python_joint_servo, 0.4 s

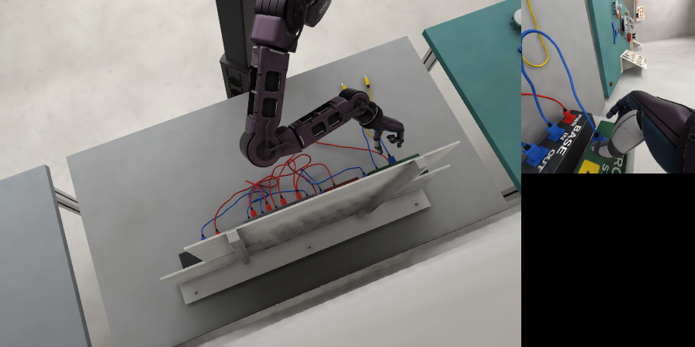R joints 22 58 -52 132 4 -63 8, 442 -193 1020, 50 -44 -74, 65 76 -1, 28, tips 13 11 105, 12 67 105, 5 36 62, -9 34 55, -19 34 49. Torso joints 825. Base. Camera 337 -712 2058, -16 26 -95, 87 48 -2
arm.servo_j([0.377, 1.014, -0.911, 2.301, 0.077, -1.103, 0.141])
arm.gripper.move(0.028)
arm.move_thumb(0.013, 0.011, 0.105)
arm.move_index(0.012, 0.067, 0.105)
arm.move_middle(0.005, 0.036, 0.062)
arm.move_ring(-0.009, 0.034, 0.055)
arm.move_little(-0.019, 0.034, 0.049)
torso.move(0.825)
base.move(0.000, 0.000, 0.000)

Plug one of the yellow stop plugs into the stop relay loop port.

arm.servo_j([0.486, 0.833, -0.936, 2.321, 0.456, -1.248, 0.184])
arm.move_thumb(0.013, 0.010, 0.105)
arm.move_index(0.012, 0.068, 0.105)
arm.move_ring(-0.008, 0.034, 0.055)
arm.move_little(-0.018, 0.034, 0.050)
